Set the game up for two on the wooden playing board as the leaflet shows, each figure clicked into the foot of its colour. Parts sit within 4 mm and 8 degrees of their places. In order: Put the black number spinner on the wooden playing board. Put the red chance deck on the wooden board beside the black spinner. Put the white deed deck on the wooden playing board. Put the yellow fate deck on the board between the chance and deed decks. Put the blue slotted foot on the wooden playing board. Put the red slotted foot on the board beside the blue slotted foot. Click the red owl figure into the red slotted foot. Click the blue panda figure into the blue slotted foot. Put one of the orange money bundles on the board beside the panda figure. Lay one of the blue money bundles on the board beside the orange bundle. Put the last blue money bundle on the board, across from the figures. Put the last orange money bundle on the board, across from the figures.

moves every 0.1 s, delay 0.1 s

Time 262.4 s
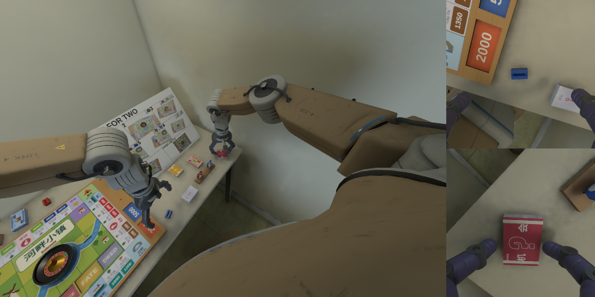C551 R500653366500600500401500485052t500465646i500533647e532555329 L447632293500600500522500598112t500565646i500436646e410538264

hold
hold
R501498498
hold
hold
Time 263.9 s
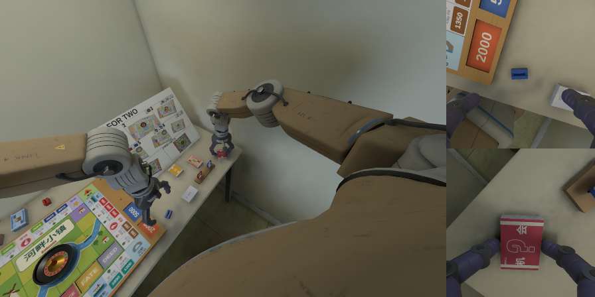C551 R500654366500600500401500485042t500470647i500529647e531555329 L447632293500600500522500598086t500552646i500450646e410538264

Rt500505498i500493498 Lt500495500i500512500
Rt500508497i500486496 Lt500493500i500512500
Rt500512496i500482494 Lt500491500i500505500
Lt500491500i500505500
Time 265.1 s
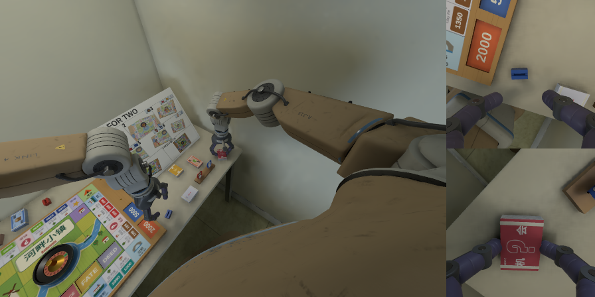C551 R500654366500600500401500485039t500472646i500527646e532555329 L447632293500600500522500598043t500531646i500472646e410538264

R501485497 L500524500
R501475498 L500532499500501500500
R501468497 L500529499
R500464494500490500500 L500518499
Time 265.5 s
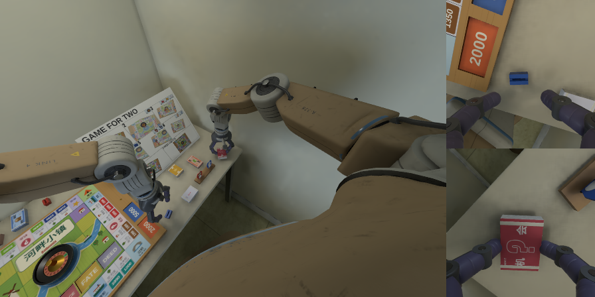C551 R500647366499600500401500485039t500472646i500527646e536548332 L447642293500600500523500597044t500531646i500470647e412545264

R500465488500472500500
R499470481500459500500e509470506 L500500498
R497477473499453499500e504474502
R495486467499453499500e500480500
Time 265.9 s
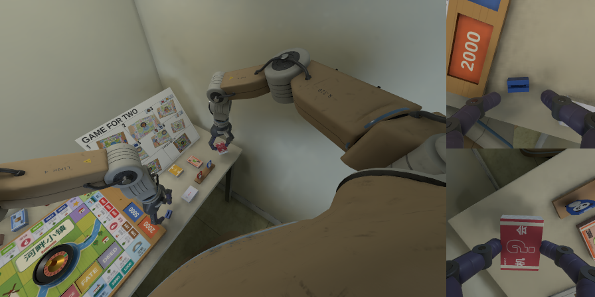C551 R499634361499600501416500446039t500472646i500527646e541536335 L447645293500600500523500597044t500531646i500470647e412547264

R495493464500452500500e500484499
R495497463500452500500
R495499463499453500500
R494499463499453500500
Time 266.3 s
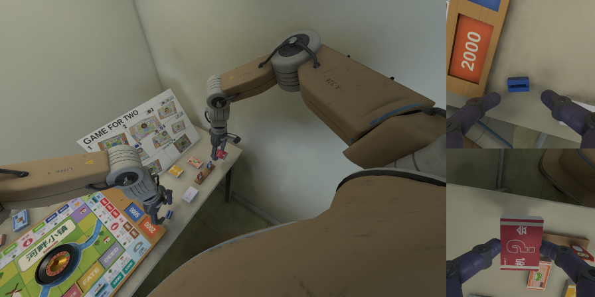C551 R497634347500600500469500405039t500472646i500527646e541532335 L447647293500600500523500597044t500531646i500470647e412548264

R494497464500453500500
R496498471500463500500
R498498485499481500500
L500499499
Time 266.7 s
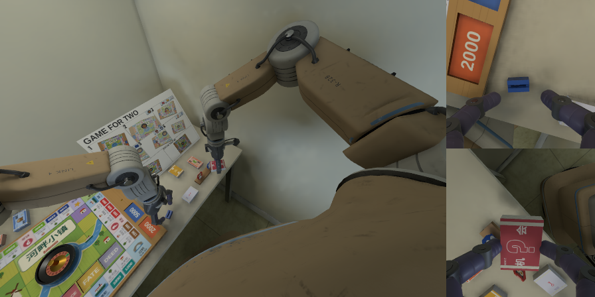C551 R495634335500600500526500403039t500472646i500527646e538529334 L447647293500600500523500597044t500531646i500470647e413548265

R500499499
hold
hold
hold
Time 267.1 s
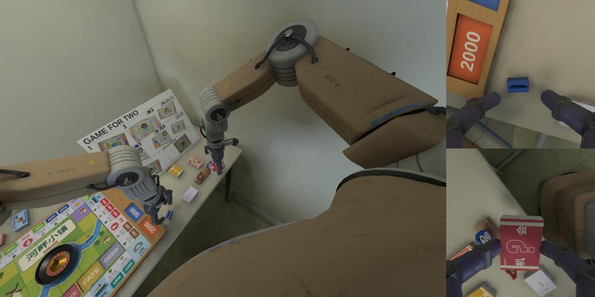C551 R495634334500600499527499404039t500472646i500527646e538529334 L447647293500600500523500597044t500531646i500470647e413548265

R499498500 L500499498
R499499500501500500500
L500499498
hold
hold
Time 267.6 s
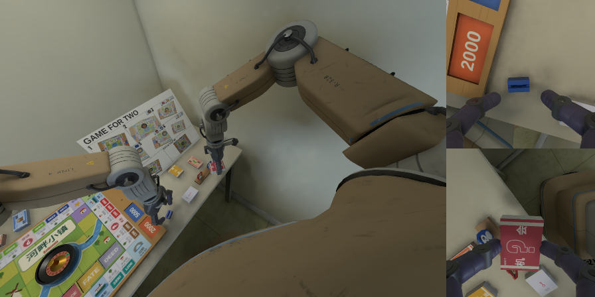C551 R495634335500600500527500404039t500472646i500527646e538530333 L447647293500600500523500597044t500531646i500470647e412548264

R500498499 L500509498t500498500i500504499
L500519498t500494499i500509498
L500521499t500498500i500504500
L500515499i500498501
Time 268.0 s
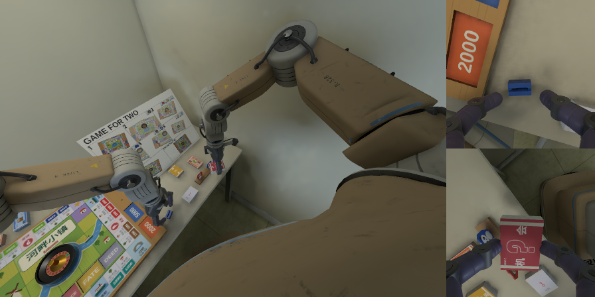C551 R495634335500600500527500404039t500472646i500527646e538530333 L447652293500600500523500597035t500527645i500476646e414552264

L500507499
hold
hold
hold
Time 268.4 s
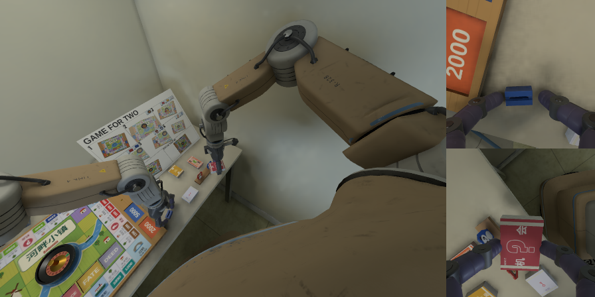C551 R495634335500600500527500404039t500472646i500527646e538530333 L447656293500600500523500597039t500528646i500472647e415554264

Lt500496500i500505500
hold
Lt500496500i500505500
Lt500496500i500505500
Lt500496500i500505500
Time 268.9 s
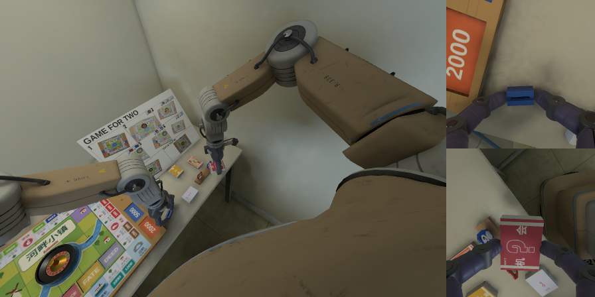C551 R495634335500600500527500404039t500472646i500527646e538530333 L447656293500600500523500597028t500523646i500478647e415554264

Lt500499500i500502500
Lt500497499i500506498
Lt500493497i500513495
Lt500489496i500517493
Li500516494
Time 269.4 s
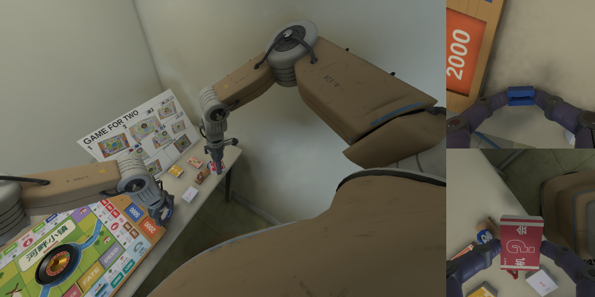C551 R495634335500600500527500404039t500472646i500527646e538530333 L447656293500600500523500597025t500522645i500480646e414554264

L500494499i500515495
L500486499
R492498492 L499473498
R476498482 L497459497
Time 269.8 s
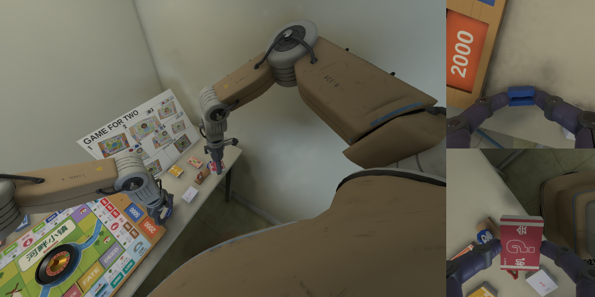C551 R494634334500600500527500404039t500472646i500527646e537530333 L447650293500600500523500597025t500522645i500480646e413550264

R464498474 L487454495500499500500
R460498471 L474460492
R460499470 L461473489
R461499470 L454487487
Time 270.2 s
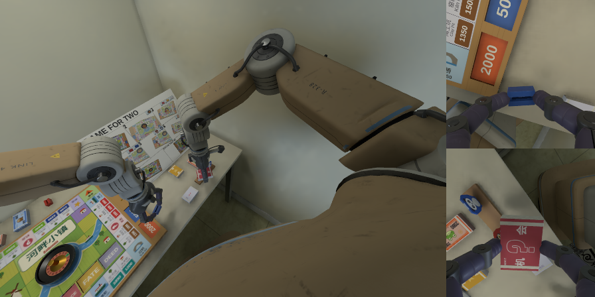C551 R478634323500600500527500404039t500472646i500527646e523532327 L437635291500600501522499598025t500522645i500481646e402539260

R470499477 L450495486
R485498487 L449498485
L450499486
L451499486e474494474
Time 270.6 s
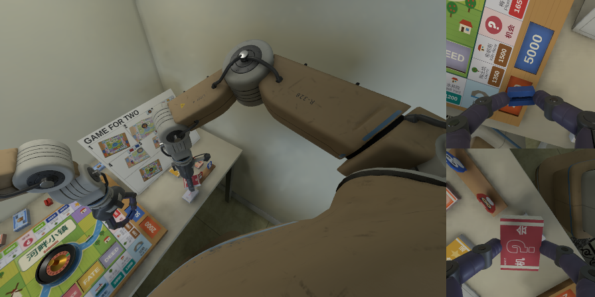C551 R470634317500600500527500404039t500472646i500527646e516534322 L417634285500600501522499598025t500522645i500481646e388537249

L462498489
L481498494
L496499498
R502499500
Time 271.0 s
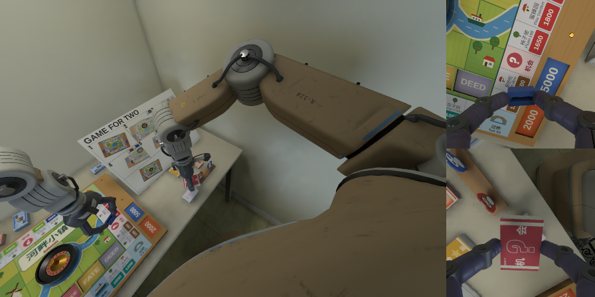C551 R470634318500600500527500404039t500472646i500527646e516534322 L406634283500600500522499598025t500522645i500481646e383535243

hold
hold
hold
R502499500 L502498500
R503499500
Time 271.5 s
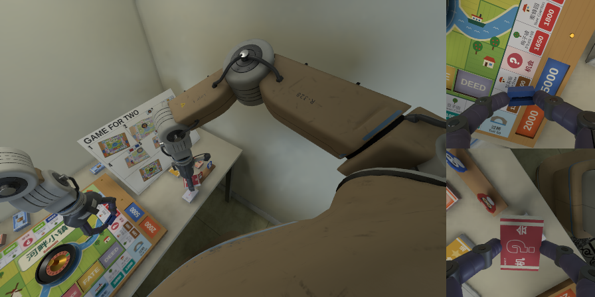C551 R470634318500600500527500404039t500472646i500527646e516534322 L406634283500600500522500598025t500522645i500481646e383535244

L502498500
hold
hold
B500500501
B500504507
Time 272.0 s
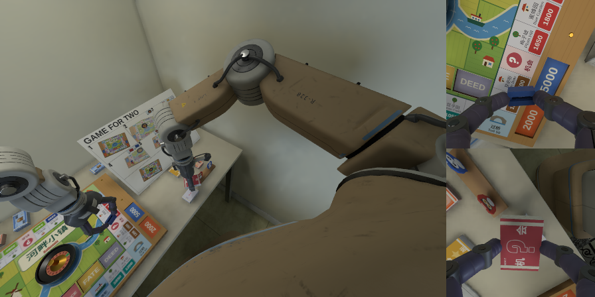C551 R471634318500600500527500404039t500472646i500527646e516534322 L406634283500600500522500598025t500522645i500481646e383535244

B499510518
L500499499 B498518530
B497524542
B497531554
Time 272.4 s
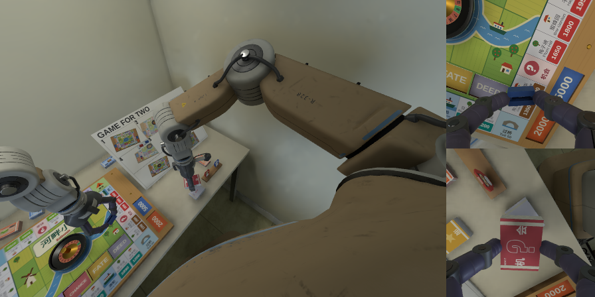C551 R470634317500600499527500404039t500472646i500527646e516534322 L406634283500600500522500598025t500522645i500481646e382535243

B496536564
B495541571
B494544576
B493546580
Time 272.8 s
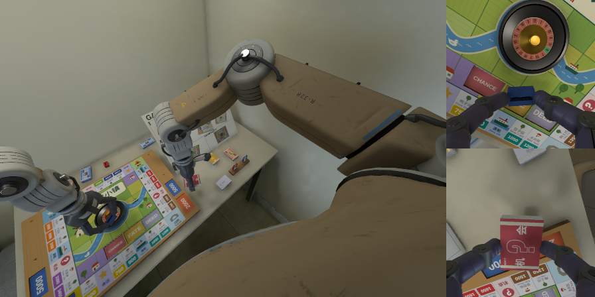C551 R471634317500600500527500404039t500472646i500527646e516534322 L406634283500600500522500598025t500522645i500481646e383535243

B493546580
B493545578
B494542574
B494540570
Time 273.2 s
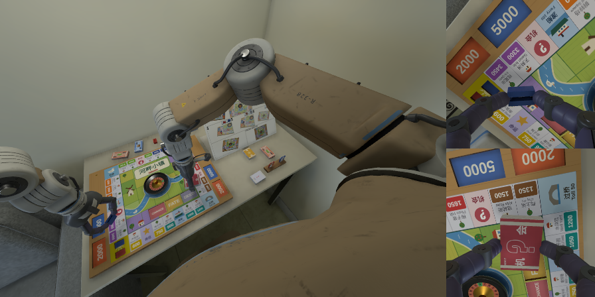C551 R471634318500600500527500404039t500472646i500527646e517534322 L407634283500600500522500598025t500522645i500481646e383535244

B496535561
B496530553
B497523541
B498517528
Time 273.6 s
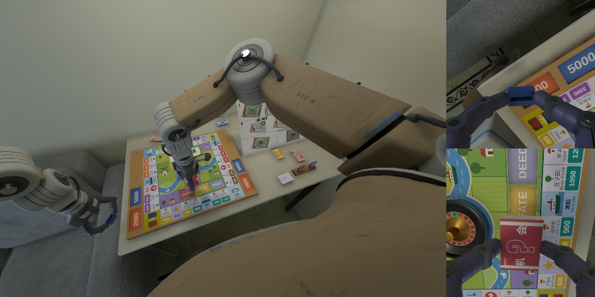C551 R471634318500600500527500404039t500472646i500527646e518534323 L407634283500600500522500598025t500522645i500481646e384535244

B500509514
hold
hold
Lt500489496i500514496
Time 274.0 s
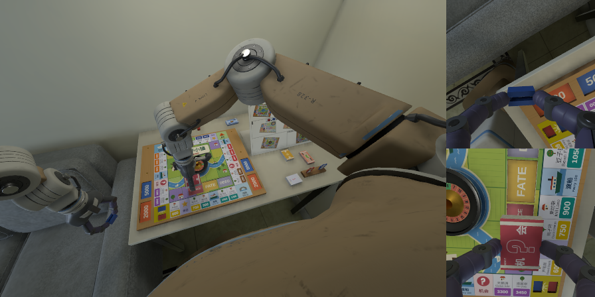C551 R471634318500600500527500404039t500472646i500527646e517534322 L407634283500600500522500598025t500522645i500481646e383535244

hold
hold
hold
hold
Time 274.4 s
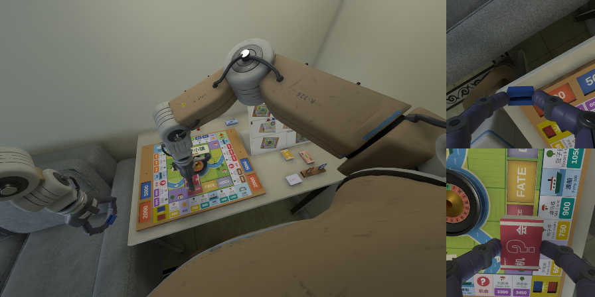C551 R471634318500600500527500404039t500472646i500527646e517534322 L406634283500600500522500598025t500521645i500480647e383535244

R502500500
R501510500
R501521500
R501526500
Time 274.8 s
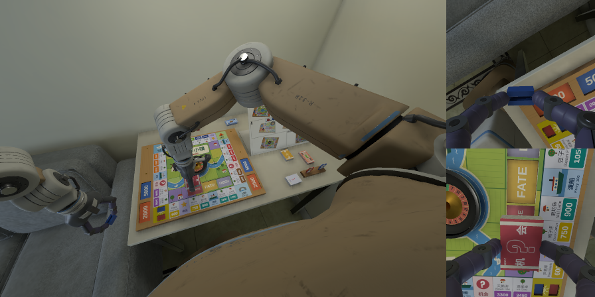C551 R470638318500600499527499404039t500472646i500527646e516537322 L406634283500600500522500598025t500521645i500480647e383535244

R501525500
R501523500
R502518500
R502511499
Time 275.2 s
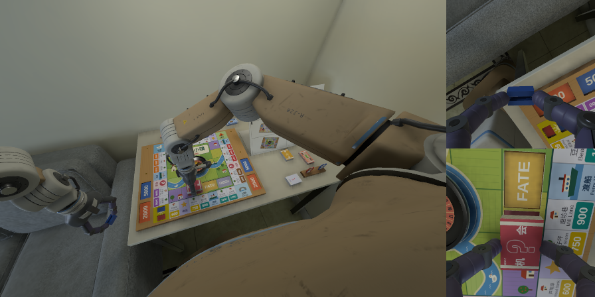C551 R470648318500600499527499404039t500472646i500527646e514545320 L406634283500600500522500598025t500521645i500480647e383535244

R501503499
hold
hold
R502500500
R502501500500501500500
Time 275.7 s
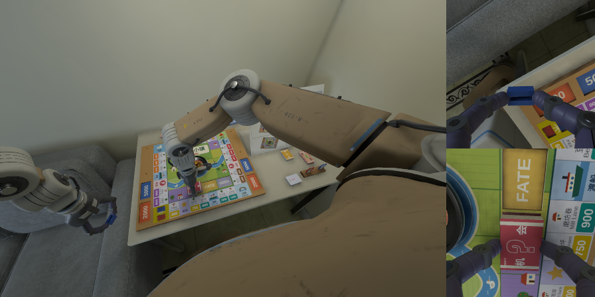C551 R470650318500600500528500404039t500472646i500527646e514546320 L406634283500600500522500598025t500521645i500480647e383535244

R501503499
R501503499
R501504499
R502503500
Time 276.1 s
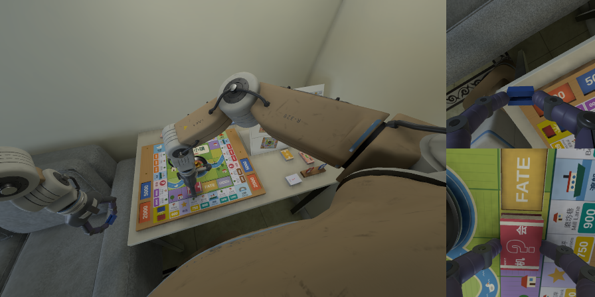C551 R470651318500600500527500404039t500472646i500527646e514547319 L406634283500600500522500598025t500521645i500480647e383535244

R502502499
hold
hold
Rt500509498i500487497
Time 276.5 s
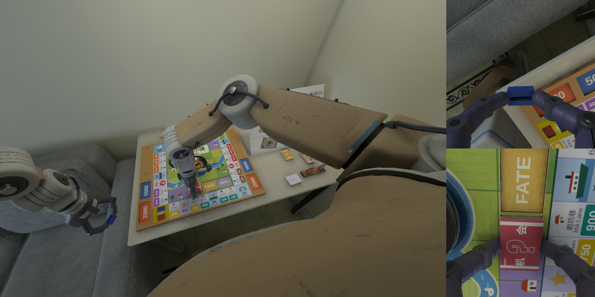C551 R470652318500600500527500404039t500472646i500527646e513548319 L406634283500600500522500598025t500521645i500480647e383535244

Rt500503499i500496499
Rt500499500i500501500
Rt500497500i500503500
Rt500495500i500505500
Rt500491500i500509500
Ri500510500
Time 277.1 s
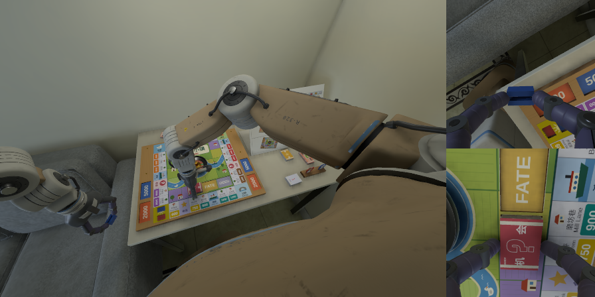C551 R470652318500600500527500404047t500467646i500531646e513548319 L406634283500600500522500598025t500521645i500480647e383535244

Rt500497500i500509500
Ri500506500 L504498500500502500500
L517498506500515500500
R501497500 L531498513500529500500
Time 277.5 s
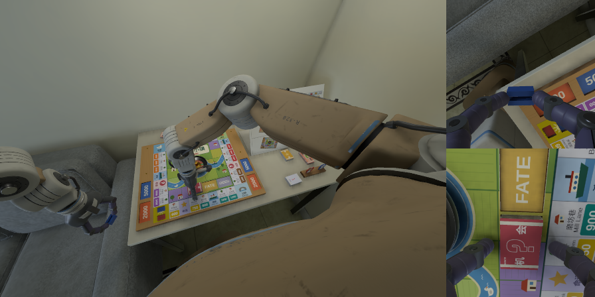C551 R470652318500600500527500404061t500462646i500540646e514548319 L407634283500600500525500597025t500521645i500480647e384535245

R502490500i500498500 L540498517500536500500
R503480500i500497500 L541499517500536500500
R508465500i500496500 L540499516501536500500
R515455501500503500500 L539498516501537500500
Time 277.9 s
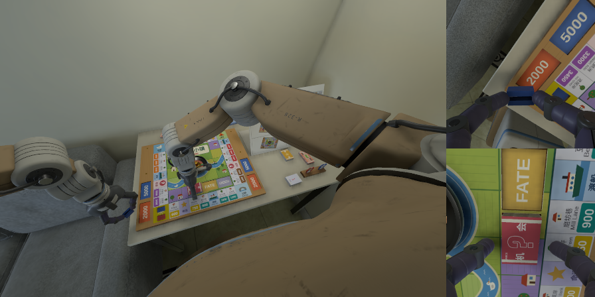C551 R471647318500600500527500404060t500463646i500539646e515542321 L423634290500600500568500573025t500521645i500480647e396534256

R531461503500517500500 L540498517501538500500
R547476504500533500500 L538498515500535500500t500490497i500516494
R555489506499541500500 L524499510500522500500
R559495506499544499500 L511498504
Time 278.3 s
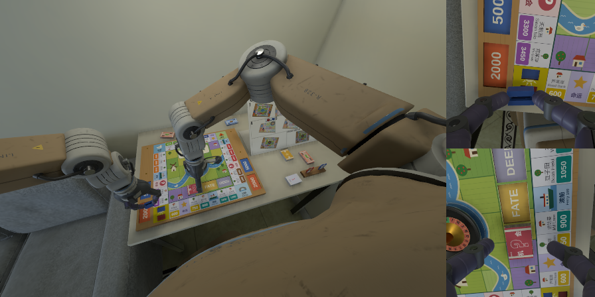C551 R484634319499600501497501400058t500463646i500537646e532536332 L438634297500600500595500531025t500521645i500480646e408533263

R559499505499544499500
R556499504500543499500e551503513
R557499505500543499500e552500509 L499499498
R558499506500544499500
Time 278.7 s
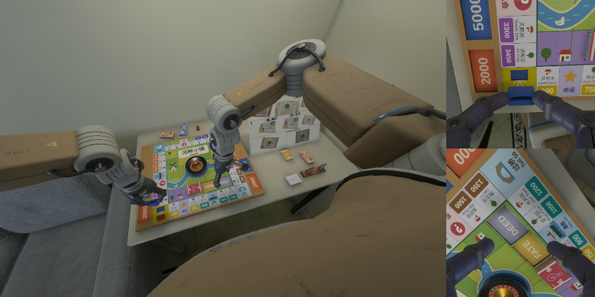C551 R508634322499600501439500421058t500463646i500537646e554537337 L439634297500600500596500527024t500521645i500480646e408534263

R557500508499543499500
R554499511499543500500
R553499515500543500500
R552498517500542499500
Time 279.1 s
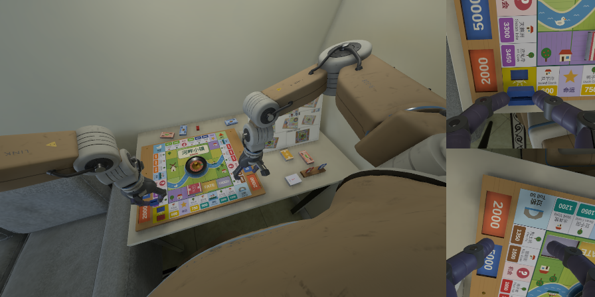C551 R531634326499600500404499471058t500463646i500537646e580538335 L438634297500600500596500528024t500521645i500480646e408533263

R554498517500543499500
R554498513500542499500
R556499508500542499500
R556499503500542499500
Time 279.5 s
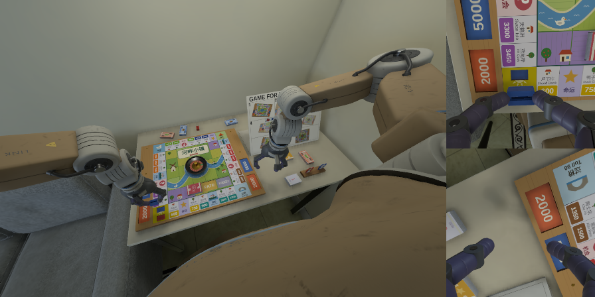C551 R553634332500600500405500532058t500463646i500537646e602539325 L438634297500600500596500528024t500521645i500480646e408533263

R557499497500543499500
R555501493501544500500
R546514491501543500500
R535528491500539499500
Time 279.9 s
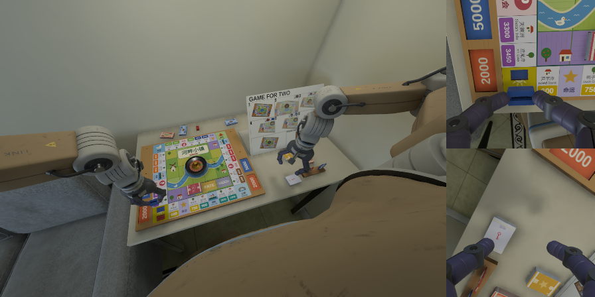C551 R576635331499600500442499581058t500463646i500537646e619541308 L438634297500600500596500528024t500521645i500480646e407533263

R520529494500525499500
R508523497
R500511498
R499503498500500500500
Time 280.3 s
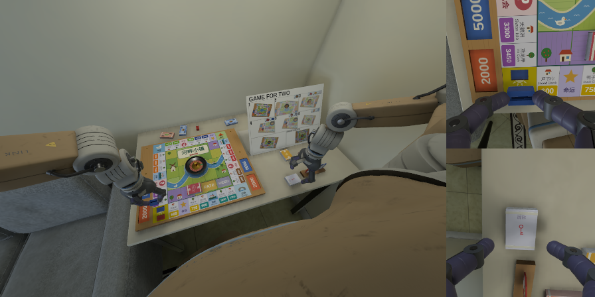C551 R584646330500600500468500595058t500463646i500537646e620542308 L438634297500600500596500528024t500521645i500480646e407534263

hold
hold
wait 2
R498498499 L499499498
R497497499 L498499498
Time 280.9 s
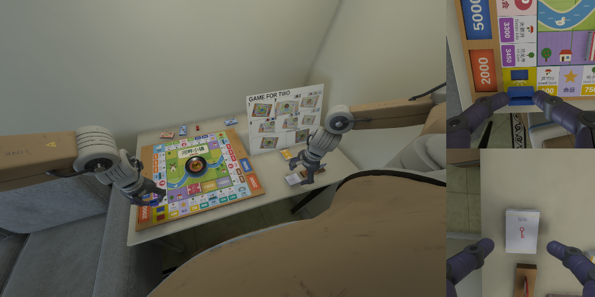C551 R583647329500600500469500595058t500463646i500537646e619542308 L438634297500600500596500528024t500521645i500480646e407533263

hold
hold
hold
R500510499t500502500i500497500
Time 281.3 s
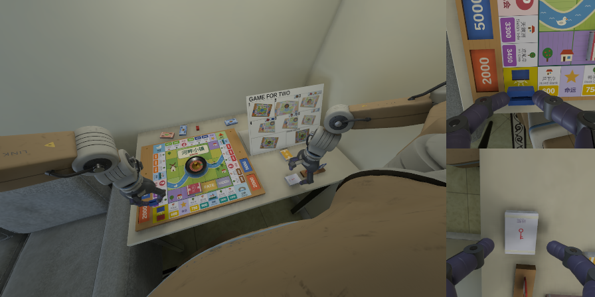C551 R583646330500600500469500595058t500463646i500537646e619542308 L438634297500600500596500528024t500521645i500480646e407533263

R500520499t500506499i500491499
R500520499t500503500i500496500
R500514498t500499500i500501500
R500507498501500500500
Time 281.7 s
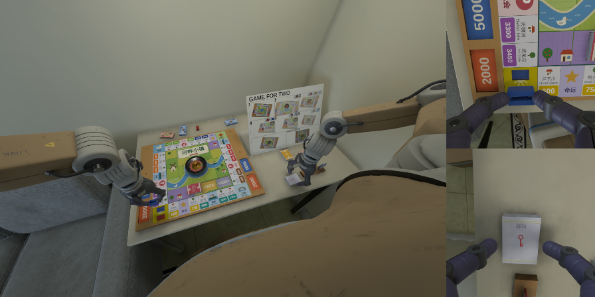C551 R583654330500600500469501595049t500466646i500532646e616545312 L438634297500600500596500528024t500521645i500480646e407533263

hold
hold
hold
Rt500504500i500496500
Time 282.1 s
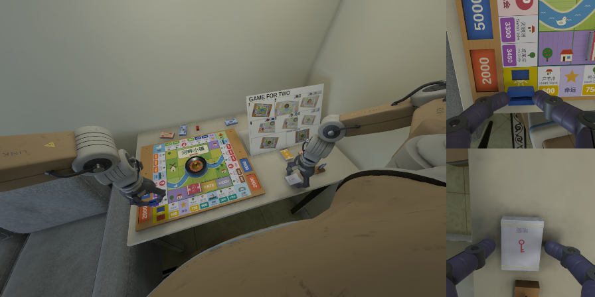C551 R583655329500600500469500595054t500464646i500534646e616545312 L438634297500600500596500528024t500521645i500480646e407533263

hold
Rt500505500i500496500
Rt500504500i500496500
Rt500504500i500496500
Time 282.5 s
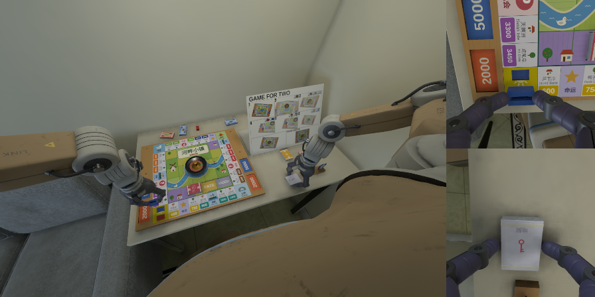C551 R583655329500600500469500595044t500470646i500530646e616545312 L438634297500600500596500528024t500521645i500480646e407533263

Rt500504500i500496500
Rt500501500i500499500
Rt500504499i500493499
Rt500508498i500487497
Rt500511497i500483495
R500497499
R499490499t500512497i500484496
